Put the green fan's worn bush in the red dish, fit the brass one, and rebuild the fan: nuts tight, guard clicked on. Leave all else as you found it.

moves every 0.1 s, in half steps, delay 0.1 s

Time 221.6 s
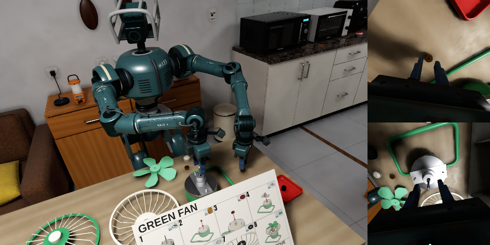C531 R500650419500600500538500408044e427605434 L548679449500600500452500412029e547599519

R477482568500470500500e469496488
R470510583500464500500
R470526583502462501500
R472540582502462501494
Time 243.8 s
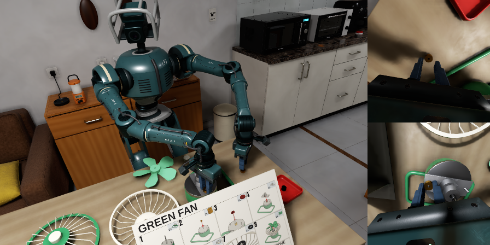C531 R505668408500600500438500578020e437611440 L548679449500600500452500412029e547598519

R500500500500602500500
R500500500500564500500
R500500500500524500500
hold
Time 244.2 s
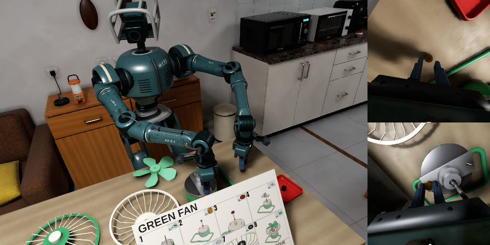C531 R505668408500600500492500600020e437612441 L548679449500600500452500412029e547598519

hold
R500500500500454500510e500492497
R500500500500408500508
R498500499500390500500
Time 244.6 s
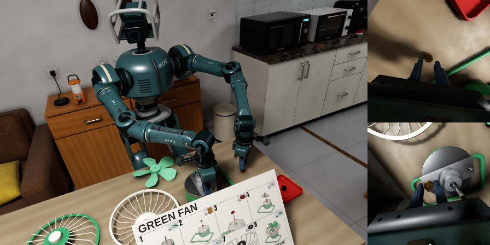C531 R505668408500600500470500595030e437612441 L548680449500600500452500412029e547598519

R500500500500390500500
R500500500500390500500
R500500500500390500500e500490497
R500500500500390500500
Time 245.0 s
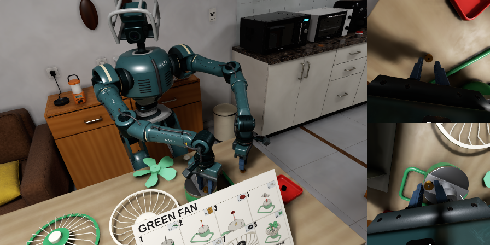C531 R505668408500600500410500543028e437611441 L548679449500600500452500412029e547598519

R500500500500390500500
R500500500500390500500
R500500500500390500500
R500500500500390500500
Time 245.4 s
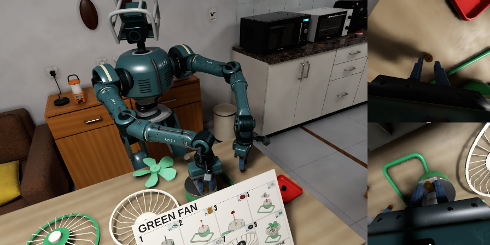C531 R505668408500600500407500463028e437610440 L548679449500600500452500412029e547598519

R500500500500390500500e498492499
R500500500500390500500
R500498500500390500500
R500500500500390500500
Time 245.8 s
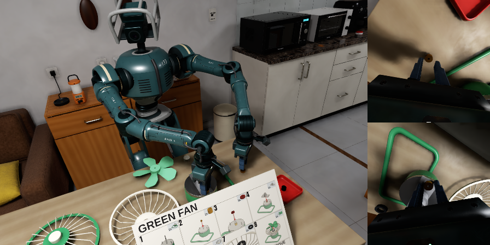C531 R505668408500600500464500407028e437609440 L548679449500600500452500412029e547598519

R500500500500390500500
R500500500500390500500
R500500500500390500500e501492498
R500502500500390500500
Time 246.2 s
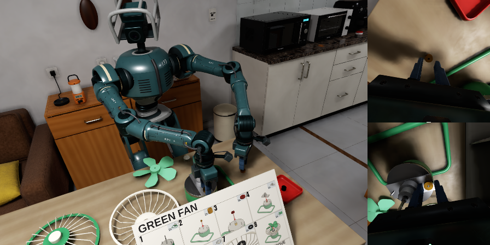C531 R505668408500600500544500410028e437609440 L548679449500600500452500412029e547598519

R500500500498390499500
R500500500500390500500
R500500500500390500500
R502498501500390500500
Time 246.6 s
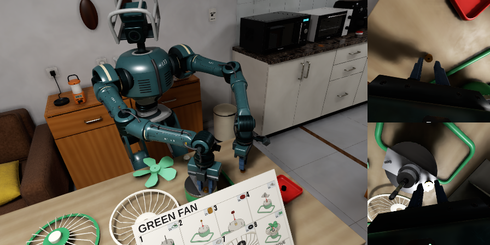C531 R505668408500600500598500482028e437608440 L548679449500600500452500412029e547598519

R500500500500390500500e501490498
R500500500500390500500
R501500498498396499472
R500500500500436500500
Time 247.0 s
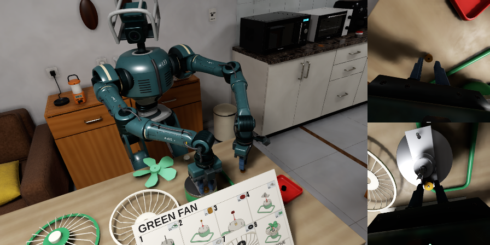C531 R505668408500600500581500558025e437607440 L548679449500600500452500412029e547598519

R500500500500488500500
R500500500500546500500
R500500500500588500500
R500500500500606500500
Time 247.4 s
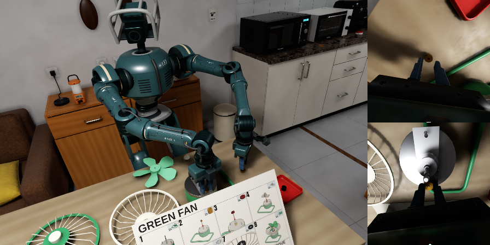C531 R505668408500600500593500537021e437608440 L548679449500600500452500412029e547598519

R500500500500610500500e500500500
R500500500500610500500
R500500500500610500500
R500500500500610500500
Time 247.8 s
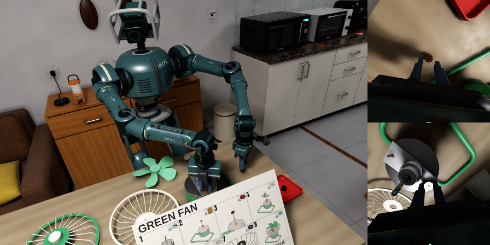C531 R505668408500600500594500467021e437608440 L548679449500600500452500412029e547598519

R500500500500610500500e500498500
R500500500500610500500
R500500500500610500500
R500500500500610500500
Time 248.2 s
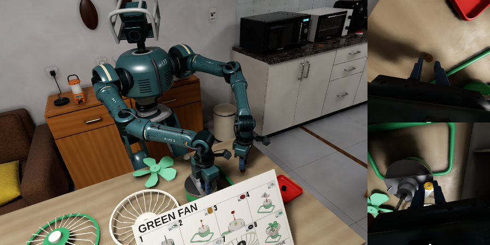C531 R505668408500600500540500408021e437608440 L548679449500600500452500412029e547598519

R500500500500610500500
R501500498500610500500e502498501
R501500498500610500500
R501500498500610500500
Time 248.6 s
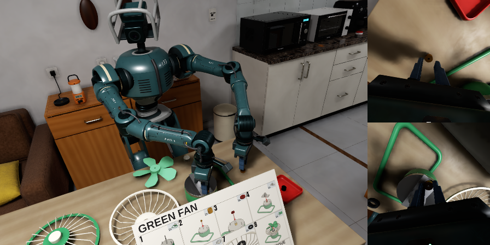C531 R505668408500600500460500408021e437609440 L548679449500600500452500412029e547598519

R501500498500610500500
R501500498498610499500
R501500498498610499500e497498498
R501500498500610500500
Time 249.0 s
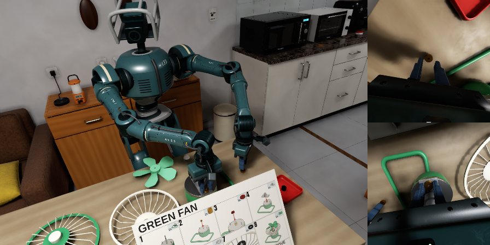C531 R505668408500600500406500467021e437610440 L548679449500600500452500412029e547598519

R501500498500610500500
R500500497500610500500
R500500497500610500500
R498500499500610500500
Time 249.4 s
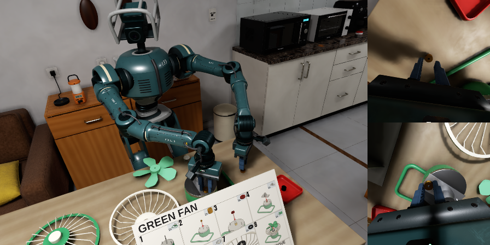C531 R505668408500600500411500546021e437611441 L548679449500600500452500412029e547598519

R498500499500610500500e498502499
R498500499500610500500
R498500499500602500500
R498500499500564500500
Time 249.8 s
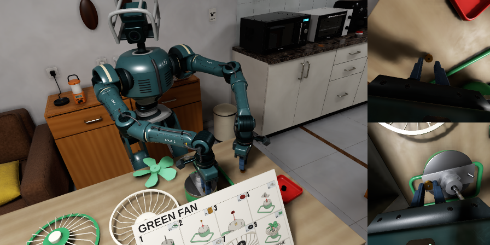C531 R505668408500600500481500598021e437612441 L548679449500600500452500412029e547598519

R498500499500524500500
hold
hold
R498500499500454500510
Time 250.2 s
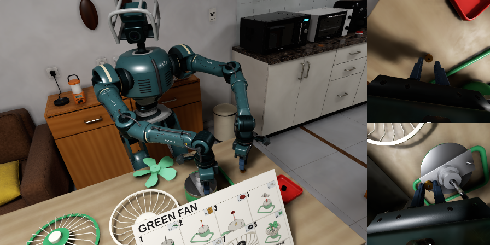C531 R505668408500600500492500600021e437612441 L548679449500600500452500412029e547598519

R498500499500408500507e497490498
R498500499500392500500
R502500501500390500500
R502502501500390500500
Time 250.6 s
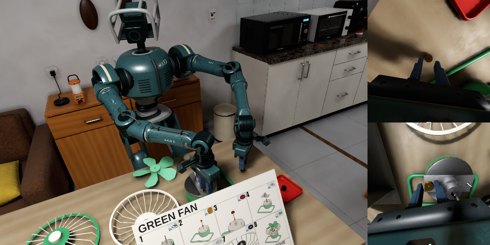C531 R505668407500600500435500576028e437611440 L548679449500600500452500412029e547598519

R500500500500390500500
R500500500500392500500
R500500500500392500500e498492499
R500500500500390500500
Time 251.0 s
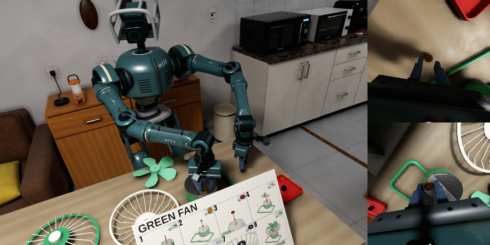C531 R505668408500600500400500504028e437611440 L548679449500600500452500412029e547598519

R500498500500390500500
R500500500500390500500
R500500500500390500500
R500500500500392500500e500490497
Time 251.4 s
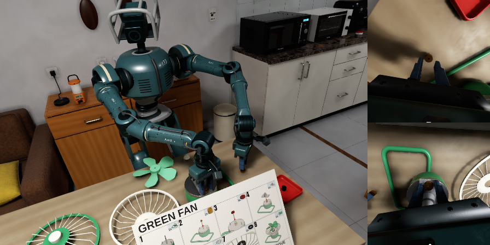C531 R505668408500600500429500430028e437610440 L548679449500600500452500412029e547598519

R500500500500392500500
R500500500500390500500
R500500500500390500500
R500500500500392500500
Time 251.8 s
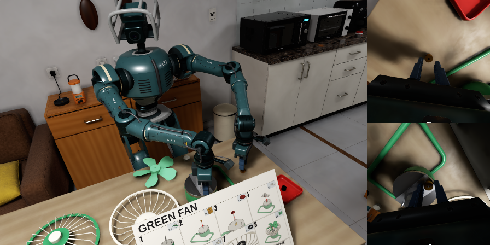C531 R505668408500600500503500400028e437609440 L548679449500600500452500412029e547598519

R500500500500392500500
R500500500500390500500
R500500500500390500500e498490499
R500500500498390499500
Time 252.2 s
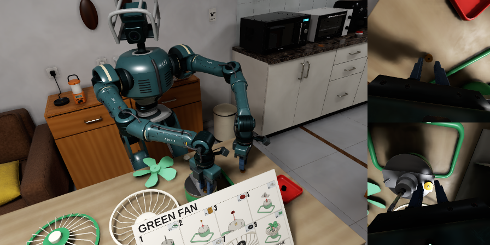C531 R505668408500600500575500433028e437609440 L548679449500600500452500412029e547598519

R500498500498392499500
R502500501500392500500
R502500501500390500500
R500500500500390500500
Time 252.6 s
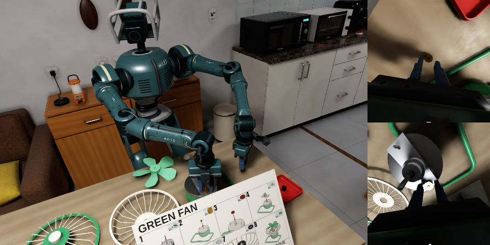C531 R505668408500600500598500519028e437608440 L548679449500600500452500412029e547598519

R498500499500400500472
R500500500500438500500
R502500501500488500500
R500500500500544500500e501492498
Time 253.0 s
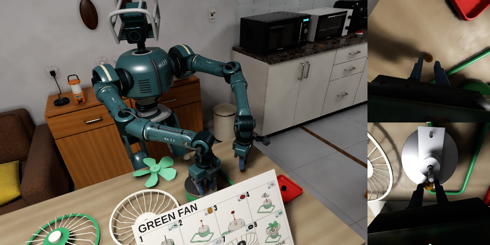C531 R505668408500600500579500561028e437608440 L548679449500600500452500412029e547598519

R500500500500588500500
R500500500500608500500
R500502500500610500500
R500502500500610500500
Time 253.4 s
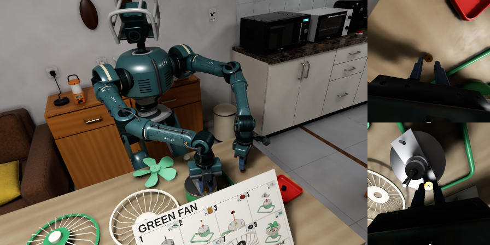C531 R505668408500600500600500491020e437608440 L548679449500600500452500412029e547598519

R500502500500610500500
R500502500500610500500e500498500
R500502500500610500500
R502502501501612498500
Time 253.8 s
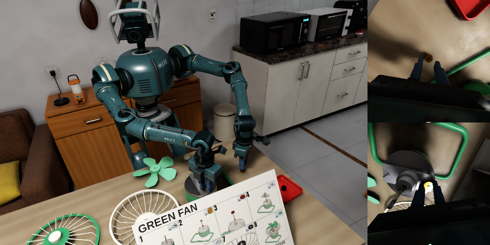C531 R505668408500600500569500428020e437608440 L548679449500600500452500412029e547598519

R502502501501612498500
R502502501501610498500
R501502498500610500500e500502503
R501502498500610500500
